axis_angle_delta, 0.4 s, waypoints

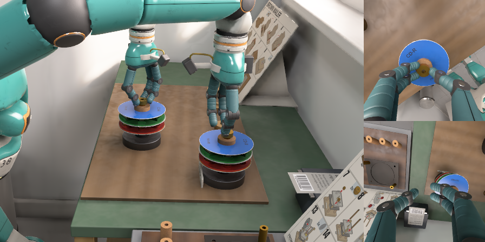R 609 -94 197, 0 0 -100, -29 96 0, 23, tips 0 -20 146, 12 20 146, -12 19 146. L 414 156 132, 1 1 -100, -62 -78 -1, 17, tips 0 17 145, 12 -17 146, -12 -16 146. Base. Camera 571 -882 567, -5 90 -43, 100 7 5

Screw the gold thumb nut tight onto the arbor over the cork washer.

right position: 0.0 0.0 0.0; gripper: 2.3; thumb: 0.0 0.0 0.0; index: 0.0 0.0 0.1; middle: 0.0 0.0 0.0
left position: 0.1 0.2 0.0; rotation: 0.00 -0.01 -1.00 54.4; gripper: 0.2; thumb: 0.0 -1.5 -0.6; index: 0.0 1.1 -0.4; middle: 0.0 1.1 -0.4
base: 0.0 0.0 0.0
